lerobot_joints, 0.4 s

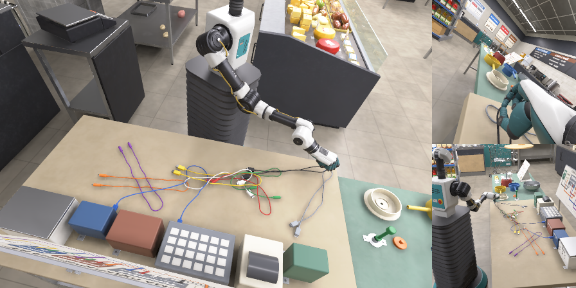R joints 39 -13 59 -5 -32 -6, 721 -78 35, 43 8 -90, 88 16 44, 0, tips 17 38 107, 19 52 109, 6 45 63, -10 43 56, -22 41 51. Torso joints 328. Base. Camera 698 -947 910, -40 52 -75, 74 66 7
{"j1.pos": 38.6, "j2.pos": -13.4, "j3.pos": 58.7, "j4.pos": -5.4, "j5.pos": -32.2, "j6.pos": -6.1, "grip.pos": 0, "thumb_x.pos": 17.4, "thumb_y.pos": 38.2, "thumb_z.pos": 107.0, "index_x.pos": 19.0, "index_y.pos": 51.6, "index_z.pos": 109.1, "middle_x.pos": 6.4, "middle_y.pos": 45.1, "middle_z.pos": 62.8, "ring_x.pos": -9.7, "ring_y.pos": 42.8, "ring_z.pos": 55.8, "little_x.pos": -21.8, "little_y.pos": 41.5, "little_z.pos": 50.6, "t1.pos": 327.8, "forward.pos": 0.0, "left.pos": 0.0, "turn_left.pos": 0.0}

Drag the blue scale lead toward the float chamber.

{"j1.pos": 39.1, "j2.pos": -13.4, "j3.pos": 57.9, "j4.pos": -5.9, "j5.pos": -33.0, "j6.pos": -5.7, "grip.pos": 0, "thumb_x.pos": 18.1, "thumb_y.pos": 46.0, "thumb_z.pos": 103.0, "index_x.pos": 21.0, "index_y.pos": 44.5, "index_z.pos": 103.7, "middle_x.pos": 6.4, "middle_y.pos": 45.2, "middle_z.pos": 62.8, "ring_x.pos": -9.8, "ring_y.pos": 43.0, "ring_z.pos": 55.7, "little_x.pos": -21.3, "little_y.pos": 41.1, "little_z.pos": 51.2, "t1.pos": 327.8, "forward.pos": 0.0, "left.pos": 0.3, "turn_left.pos": 0.0}
